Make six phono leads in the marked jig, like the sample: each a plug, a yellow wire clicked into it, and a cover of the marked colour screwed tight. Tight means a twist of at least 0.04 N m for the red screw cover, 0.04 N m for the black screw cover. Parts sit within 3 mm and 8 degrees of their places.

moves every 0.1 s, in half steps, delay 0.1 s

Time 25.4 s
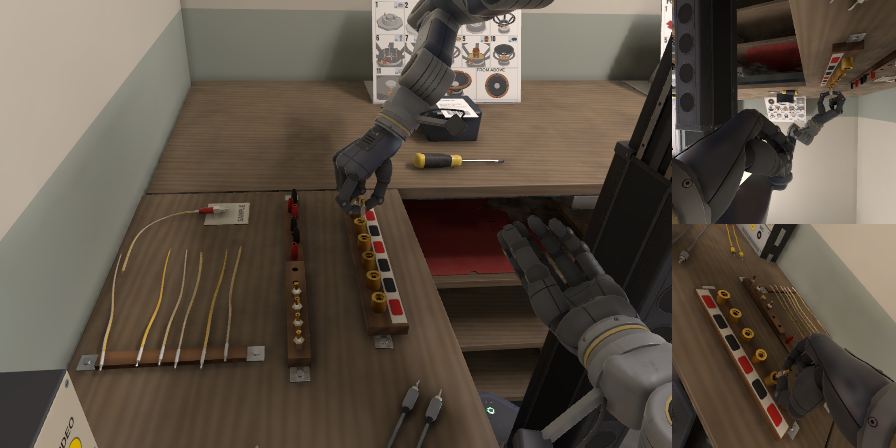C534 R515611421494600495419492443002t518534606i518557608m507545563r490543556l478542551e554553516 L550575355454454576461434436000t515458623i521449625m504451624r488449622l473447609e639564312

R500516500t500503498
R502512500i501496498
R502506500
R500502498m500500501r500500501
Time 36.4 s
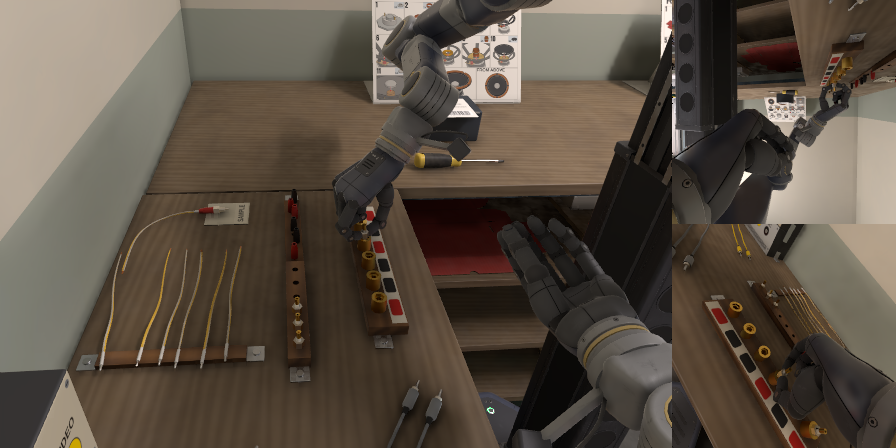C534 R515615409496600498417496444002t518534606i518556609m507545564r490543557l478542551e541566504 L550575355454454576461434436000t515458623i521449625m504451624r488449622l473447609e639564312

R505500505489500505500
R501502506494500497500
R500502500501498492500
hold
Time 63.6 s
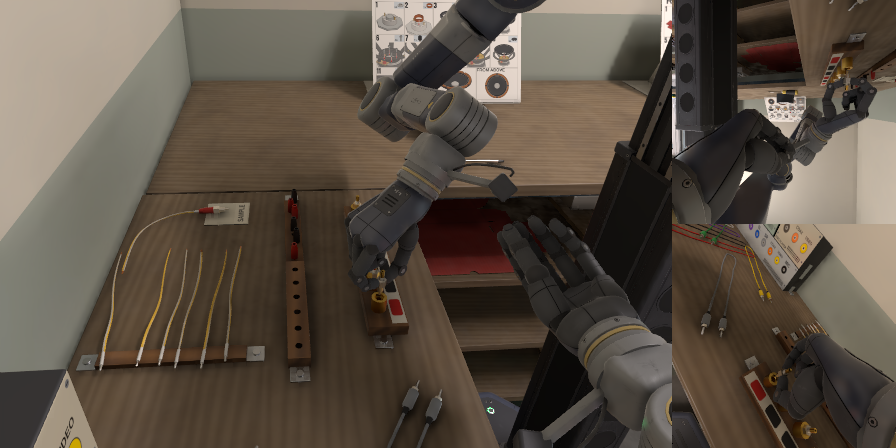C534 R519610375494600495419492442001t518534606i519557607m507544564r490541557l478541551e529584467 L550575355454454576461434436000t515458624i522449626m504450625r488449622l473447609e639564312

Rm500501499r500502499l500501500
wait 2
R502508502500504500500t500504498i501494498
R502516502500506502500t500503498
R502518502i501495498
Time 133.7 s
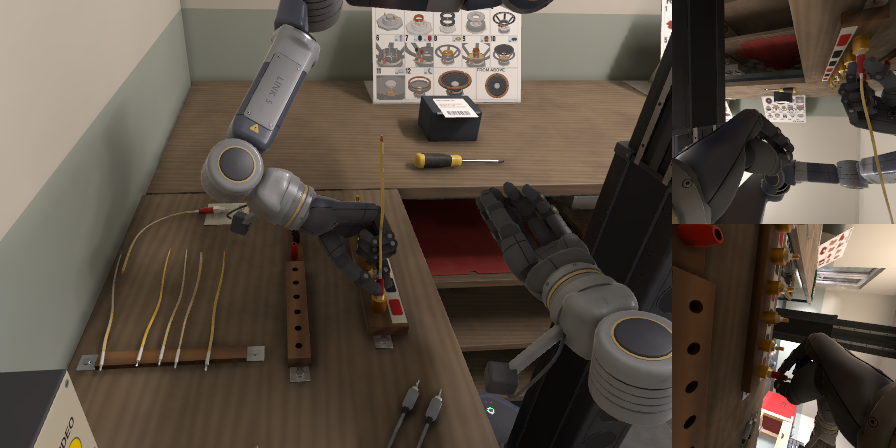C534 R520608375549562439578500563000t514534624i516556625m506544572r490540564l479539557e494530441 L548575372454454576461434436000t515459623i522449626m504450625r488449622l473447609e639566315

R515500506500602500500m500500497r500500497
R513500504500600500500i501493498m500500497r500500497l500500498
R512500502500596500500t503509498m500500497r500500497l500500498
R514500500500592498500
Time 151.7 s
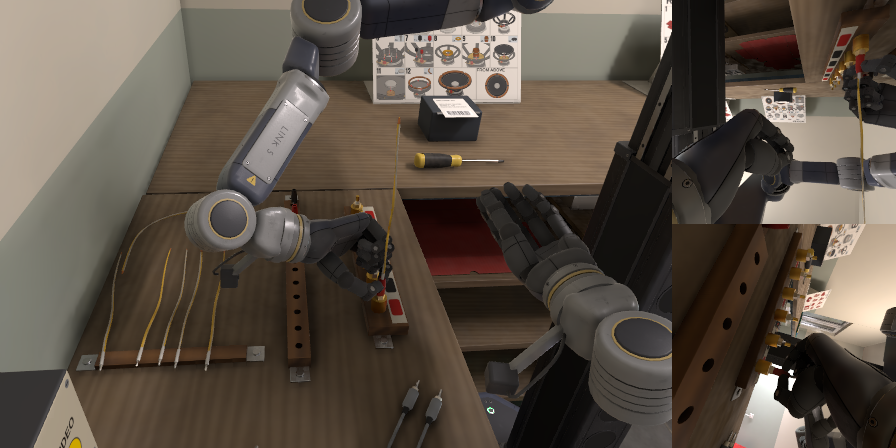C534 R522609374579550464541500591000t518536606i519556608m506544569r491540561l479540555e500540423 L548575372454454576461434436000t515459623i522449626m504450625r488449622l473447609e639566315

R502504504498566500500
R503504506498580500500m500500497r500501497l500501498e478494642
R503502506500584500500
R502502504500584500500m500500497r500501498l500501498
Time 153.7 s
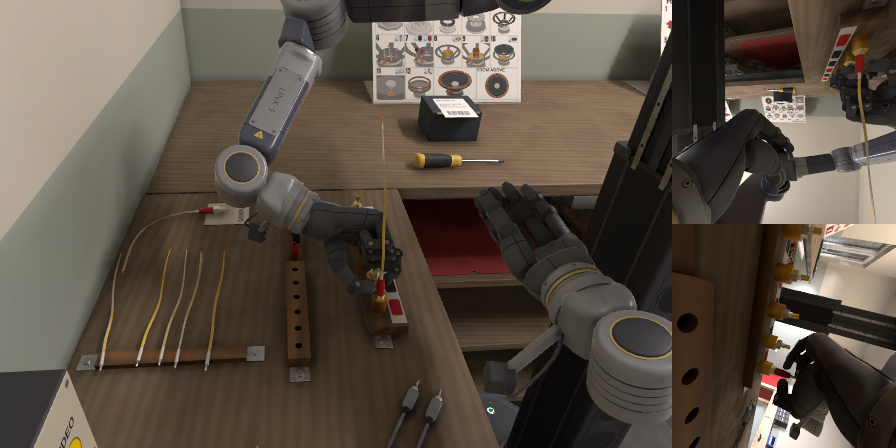C534 R521609373556550434576501565008t516531607i518562607m506545565r490541558l478541552e495539452 L548575372454454576461434436000t515459623i522449626m504450625r488449622l473447609e639566315

R506496497502426500500t501500499m500500506r500500503l501499503
Rm500500502r500500502l500500502
Rm500500502r500500502l500500502
Rm500500502r500500502
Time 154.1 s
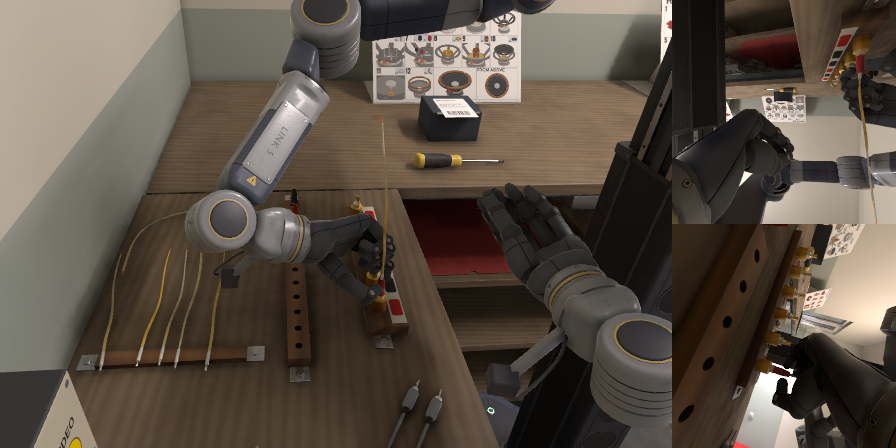C534 R523609373579550464542500591008t517531606i518563608m506544571r490541563l478540556e500541424 L549575372454453576461434436000t515459623i522449626m504450625r488449622l473447609e639566315

Rr500500502
Rr500500502l500500502
R502498500500498500500t500504500i500495500m500499502r500499502
R502498502
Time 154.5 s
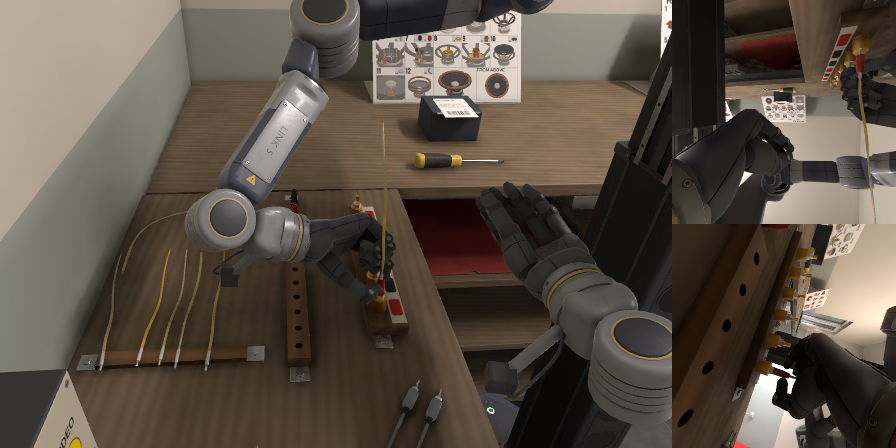C534 R522609374579550464542500591007t517531606i518562608m507544573r490541565l478539559e500541424 L548575372454454576461434436000t515459623i522449626m504450625r488449622l473447609e639566315

Rt500504500i500495500
Ri500495500l501500500
Rt500499500i500495500
Rt501504497i501494496m500500499r500500499l501500499
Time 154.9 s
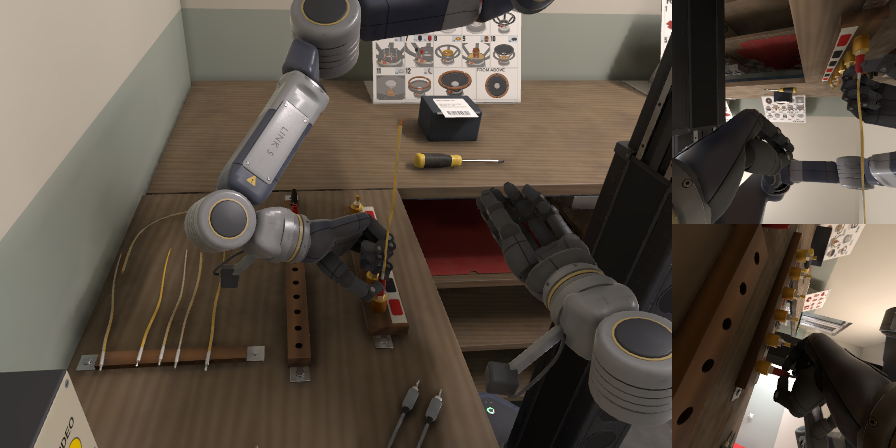C534 R522609374579550465541500591000t517535606i518557608m507543574r490540566l479539559e500541424 L548575372454454576461434436000t515459623i522449626m504450625r488449622l473447609e639566315

Rt502512493i503488492m500500497r500500497l500500497
Rt503518489i504484488
Rt502520489i504483488m500500497r500500497l501500497
R502500502i504482488m500500497r500500497
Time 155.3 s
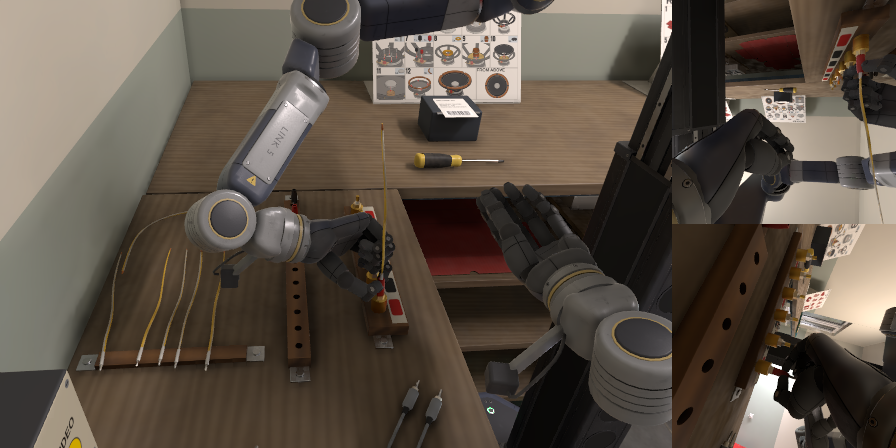C534 R522609374579550465541500591000t518535606i519555607m507543572r490540563l479539557e500541424 L548575372454454576461434436000t515459623i522449626m504450625r488449622l473447609e639566315

R502502502500520500500m500500497r500500497l501501498e490494530
R502504504498552502500t503519488m500500497r500500497l500500498
R503504506498576502500
R502502504500584500500m500500497r500501497l500500498
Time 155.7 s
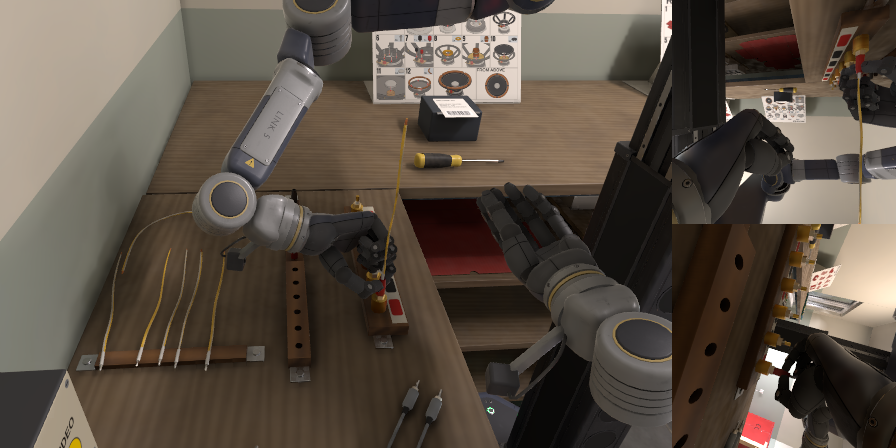C534 R522609373567551446562501578000t516536606i519555608m507543568r490540560l479540554e497540433 L549575372454453576461434436000t515459623i522449626m504450625r488449622l473447609e639566315

R500502504500584498500e504500643
R500502502498584500500m500500497l500501498
R500502502500584502500
R500502502500584500500m500501498r500501499l500501499
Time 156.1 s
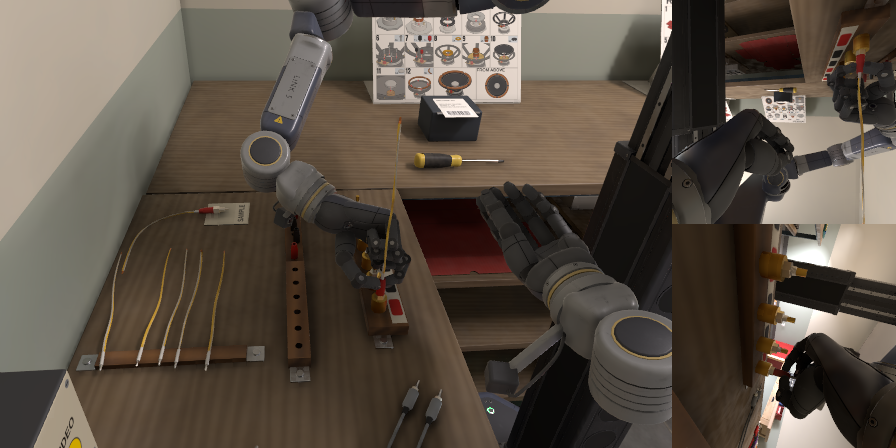C534 R521609372523550417596501527000t515536607i519555607m507543565r490541557l479540552e497539464 L549575372454454576461434436000t515459623i522449626m504450625r488449622l473447609e639566315

R498500500498566500500
R496500502498534500500
Rt506520486i504483489m500501499r499501499l500501500
hold
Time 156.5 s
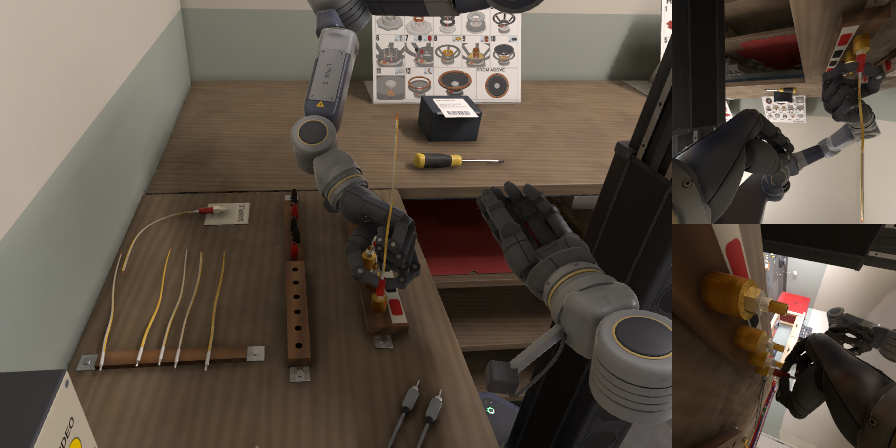C534 R520609372491550414599500490000t515536607i519555608m507544563r490542557l478541551e504542482 L549575372454454576461434436000t515459623i522449626m504450625r488449622l473447609e639566315

hold
Rt503511494i502490495
Rt499500500i500499500r501500500 L500500504
Rt500498500i500501500 L501500506
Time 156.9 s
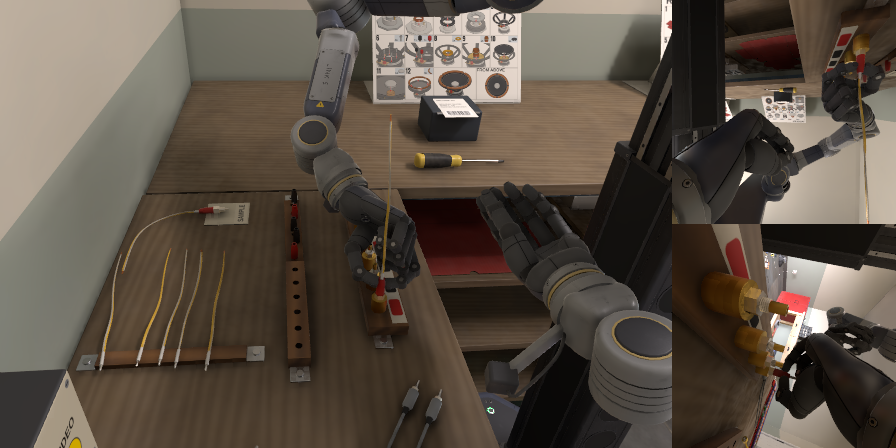C534 R520609372491550414599500490000t516535607i519556608m507545562r490542556l478542551e504542482 L548575372454454576461434436000t515459623i522449626m504450625r488449622l473447609e639566315

R498498502t500497500i500503500l500499500
R503494512t500496499i499504499 L500498504
R507490521502502500500t501496500i499507500m500499503r499499502l500499502 L501498506
R506484530506506497500i499505500m500498507r500497503l501499504 L503500508
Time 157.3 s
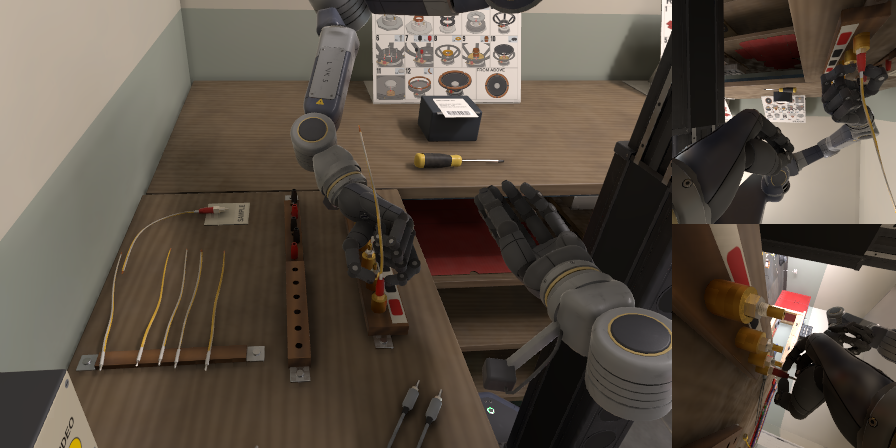C534 R520608374490550414599500489006t515531606i518559607m507545562r491542556l478541551e505541484 L548575373454454576461434436000t515459623i522449626m504450625r488449622l473447609e639567315

R504478534507516493500t502499500m500498507r500499506l501499503 L503500508
R496470533508528487500m500499507r500499504l501499505 L501500508
R486464530510540481500m499500505 L501500508
R475460525509548477500r500500502l500499504 L501498508
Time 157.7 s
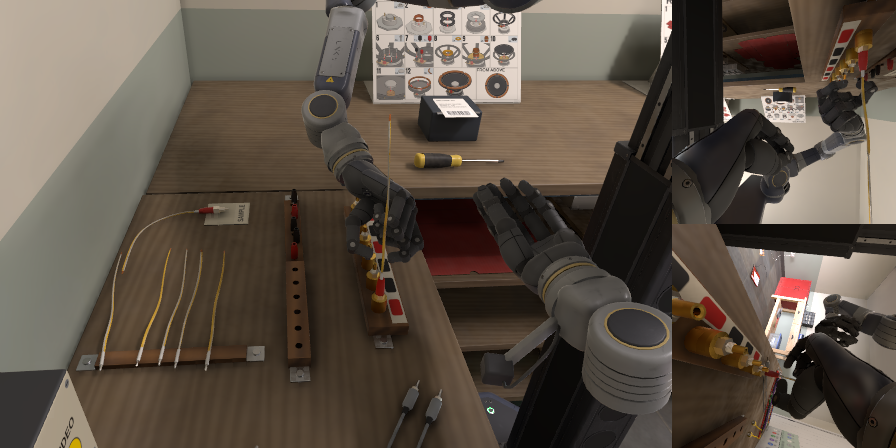C534 R519603381481556420596494473008t517530607i518564608m507543571r490540562l479540557e508535491 L548575375454454576461434436000t515459623i522449626m504450625r488449622l473447609e639567315

R468458520505552475500m500501502r500500502l500500502 L501498506
R460460515503556473500r500500502 L501500506
R451462510500558472500r500500502 L503500508
R442466503496558468500 L501500508
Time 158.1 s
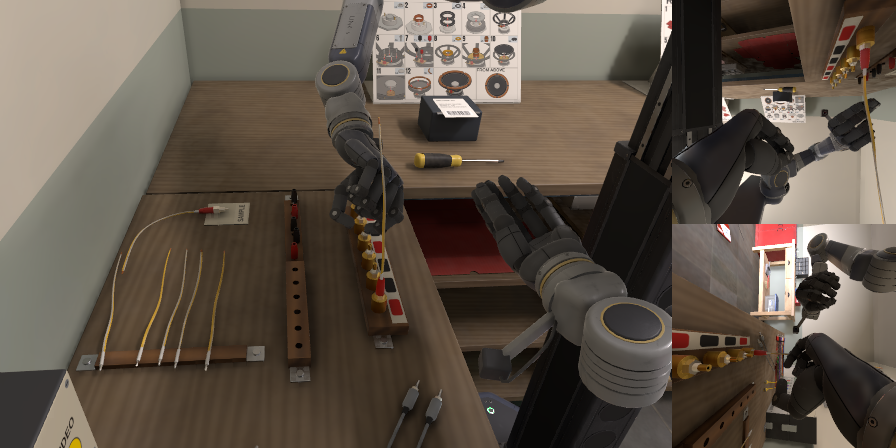C534 R510595386463566434574478436009t517530607i518564608m506544574r490540564l479539559e515530501 L548575376454454576461434436000t515459623i522449626m504450625r488449622l473447609e638567315

R437474498492560465500 L501500508
R432484490489560463500 L501498508
R432490484487560459500 L501498508
R431498478484558456500 L501500508
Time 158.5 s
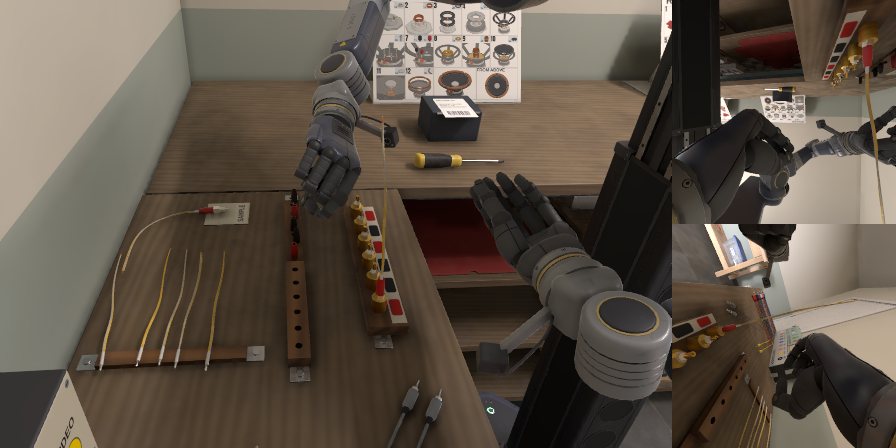C534 R495590385456574449530459414009t517530607i518564608m507544574r490540565l479539559e520534505 L548575378454454576461434436000t515459623i522449626m504450625r488449622l473447609e638568316

R430506475484556454500 L503500508
R434512470482556454500 L503500508
R437518468482554452500 L501500508
R443524465482552450500 L501498508
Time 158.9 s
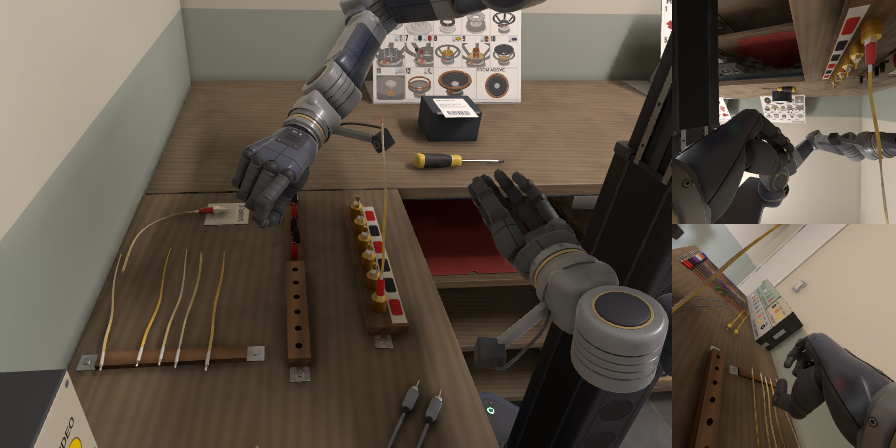C534 R480592380465583457475447419009t517530607i518564608m507544574r490540565l479539559e519548499 L548575380454454576461434436000t515459623i522449626m504450625r488449622l473447609e638568316

R449528464484552452500 L503498508
R455534463486550451500 L503500506
R463538462486548453500 L501500506
R471542463488546455500 L501500506
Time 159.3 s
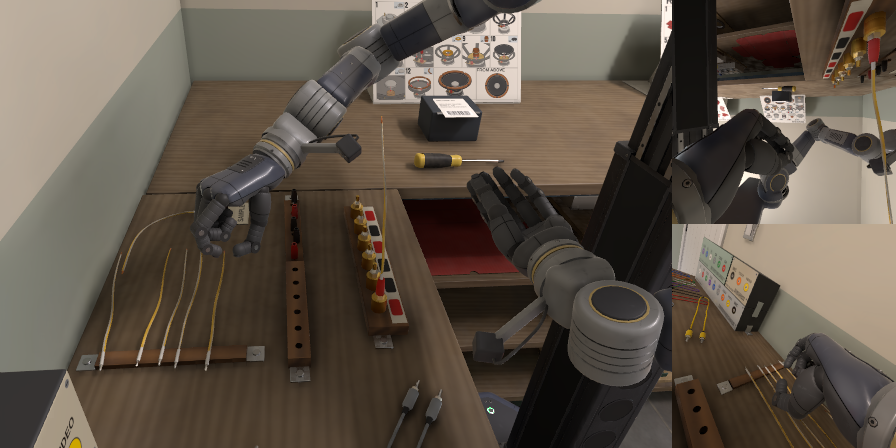C534 R469599372482589457429459444009t517530607i518564608m507544574r490540565l479539559e519566486 L548575381454454576461434436000t515459623i522449626m504450625r488449622l473447609e638568316

R479546464493544457500e498542424 L503500506
R486544468495542460500e491526429 L503500506
R490540471497540464500e490518433 L501500508
R495536472500534470500e488510439
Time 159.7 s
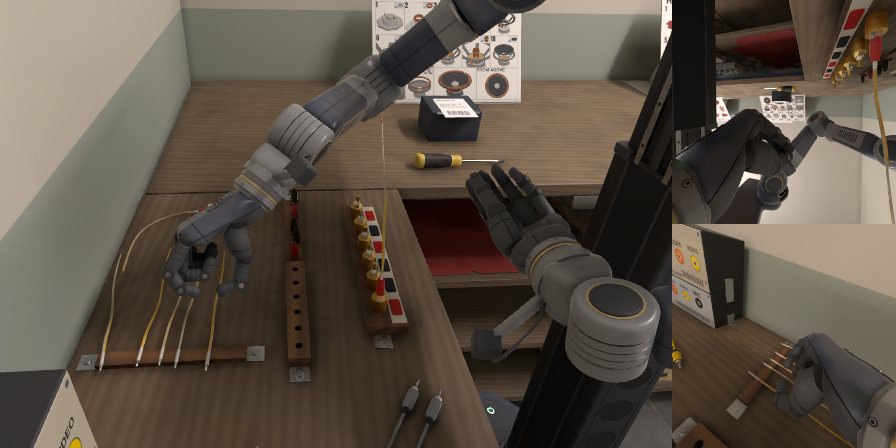C534 R465609364498590456405484473009t517530607i518564608m507544574r490540565l479539559e519575470 L547575382454454576461434436000t515459623i522449626m504450625r488449622l473447609e638568316

R495532476501528478500e487502447 L503498506
R498528480502516488500
R498520484505506495500 L500500504
R499510492 L500500504
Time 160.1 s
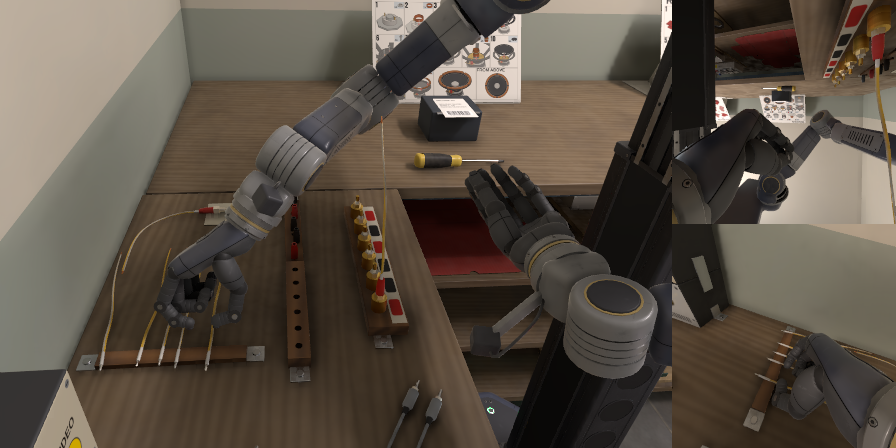C534 R464617359504590457401500490009t517530607i518564608m507544574r490540565l479539559e517577459 L547575383454454576461434436000t515459623i522449626m504450625r488449622l473447609e637568316

hold
hold
hold
hold
R509510493500502500500
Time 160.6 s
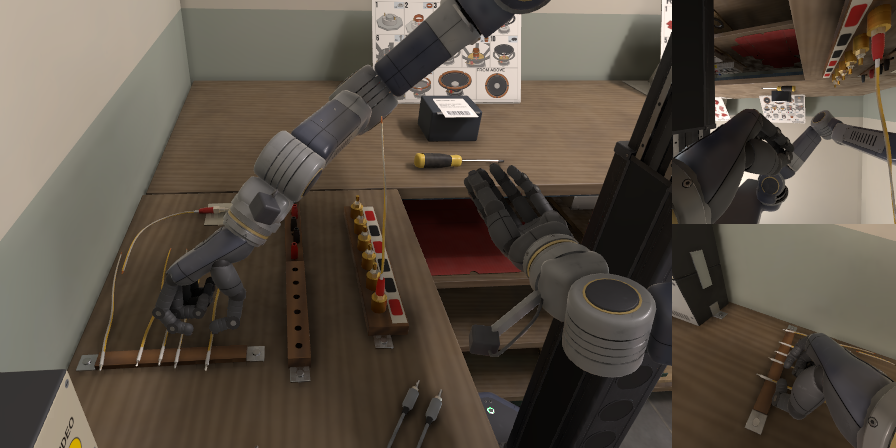C534 R464618358504591458400500490009t517530607i518564608m507544574r490540565l479539559e516576457 L547575384454454576461434436000t515459623i522449626m504450625r488449622l473447609e637569316

R514522484500504500500
R512524482
R506518487
R503510492
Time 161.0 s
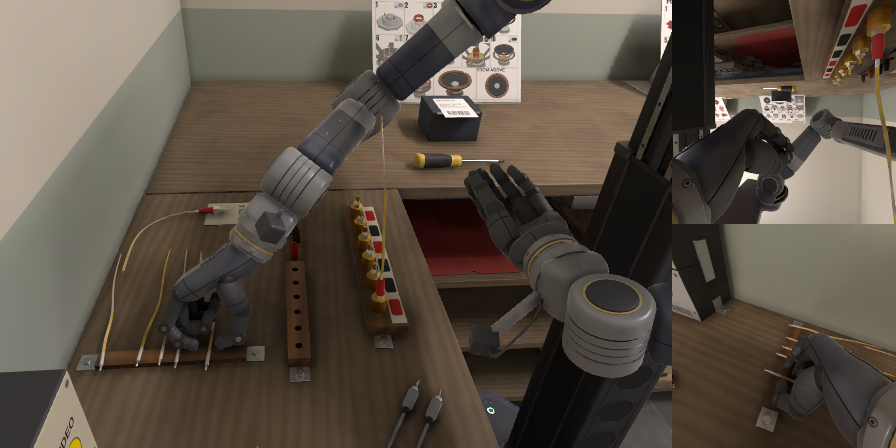C534 R466622355503591458400500492009t517530607i518564608m507544574r490540565l479539559e517578454 L547575384454454576461434436000t515459623i522449626m504450625r488449622l473447609e637569316

R501504496
hold
hold
hold
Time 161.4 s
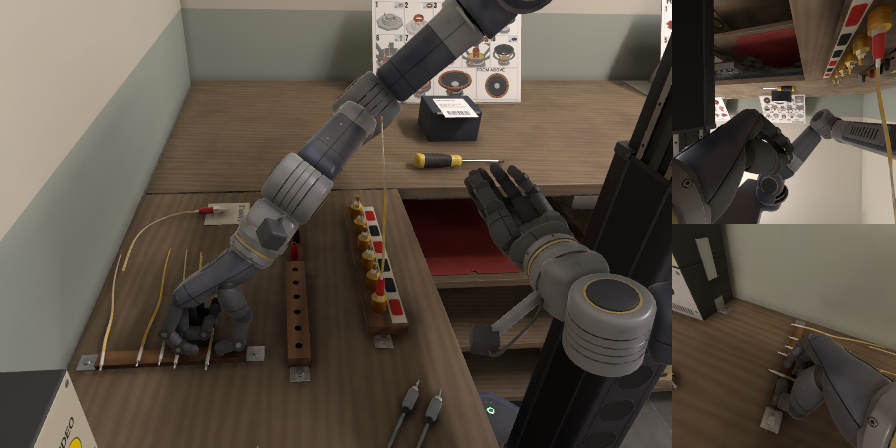C534 R466623354503591458400500492009t517530606i518564608m507544574r490540565l479539559e517578453 L547575384454454576461434436000t515459623i522449626m504450625r488449622l473447609e637569316

Rt500501500
Rt500503500i500497500
Rt500505500i500495500
hold
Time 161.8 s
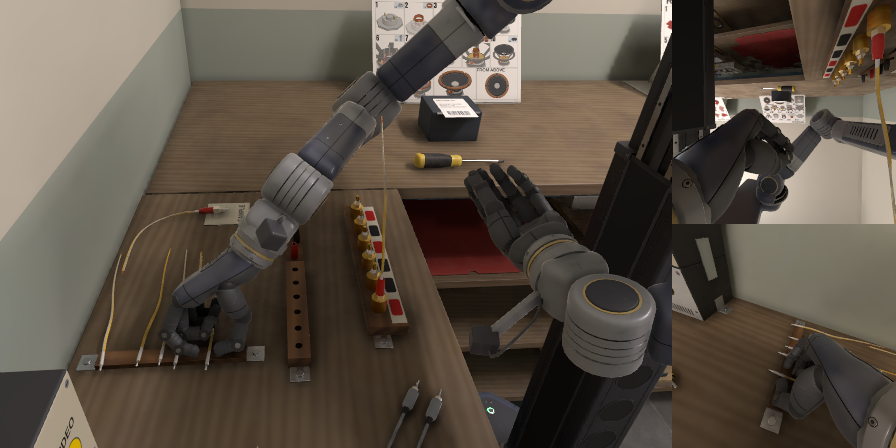C534 R466623354503591458400500492006t518531606i518562608m507544574r490540565l479539559e517578453 L547575384454454576461434436000t515459623i522449626m504450625r488449622l473447609e637569316

Ri501495500
Ri501495500
Rt500502500i501495500
Rt500502500i500495500
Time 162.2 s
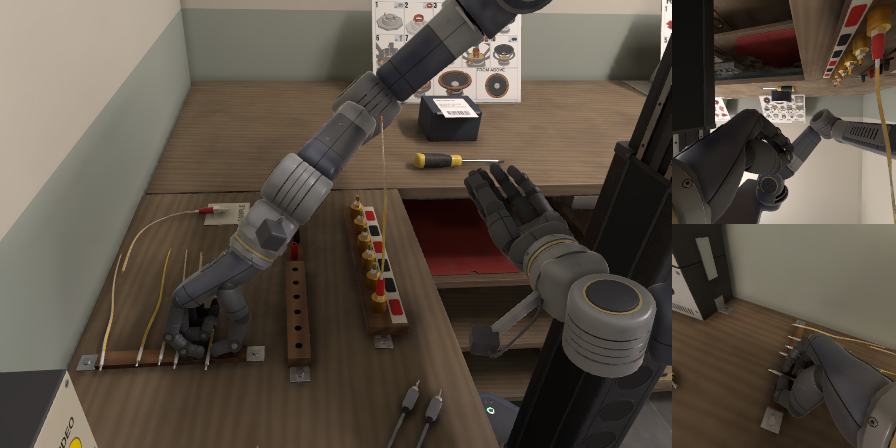C534 R466623354503591458400500492000t518535606i519556608m507544574r490540565l479539559e517578453 L547575384454454576461434436000t515459623i522449626m504450625r488449622l473447609e637569316

Rt500503500i500496500
hold
Rt499503500
R502502502t499500500
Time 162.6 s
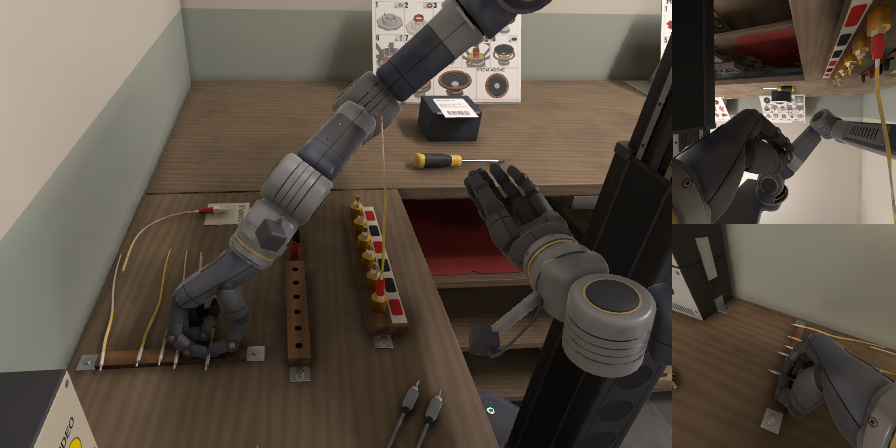C534 R466623354503591458400500492000t518537606i519552608m507544574r490540565l479539559e517578453 L547575384454454576461434436000t515459623i522449626m504450625r488449622l473447609e637569316

Rt500502498i501497498m500500498r500501499l500500499
Rt500503498i501495497m500500497r500500497l501500497
Rm500500497
Rm500500497r500500497l501500497
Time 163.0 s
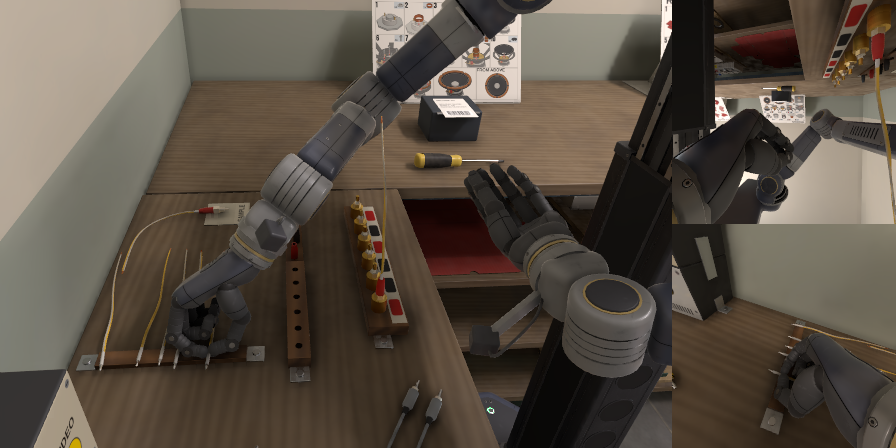C534 R466623354503591458400500492000t518537606i519552607m507544572r490540563l479539557e517578453 L547575384454454576461434436000t515459623i522449626m504450625r488449622l473447609e637569316

Rm500500497r500500497
Rm500500497l500500498
R502494502m500500497r500500497l500500498
R502486502
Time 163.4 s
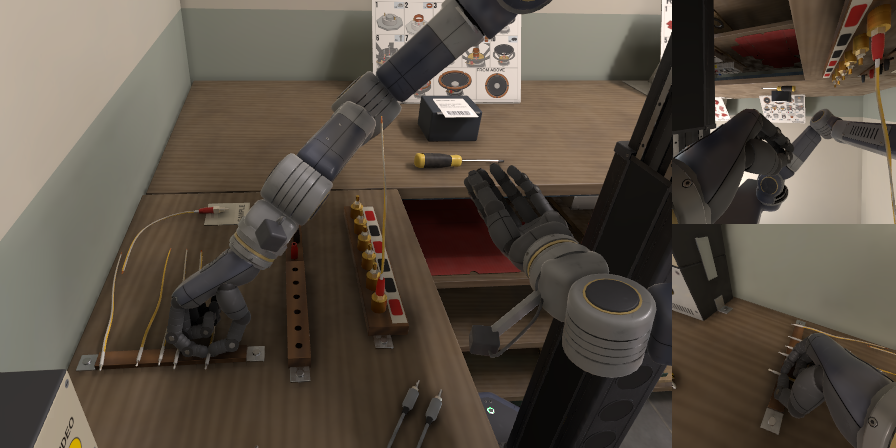C534 R466623354503591458400500492000t518537606i519552607m507544568r491540560l479540555e517578453 L547575384454454576461434436000t515459623i522449626m504450625r488449622l473447609e637569316

R502474502499494506500i501496498m500500497r499501498l500501498
R504466500498486512500t500502499i500498499e494492517
R506460499503472522500m500500499r499502500l500501500e489484528
R508452501508458533500m500500501r500501501l500500501e484478536
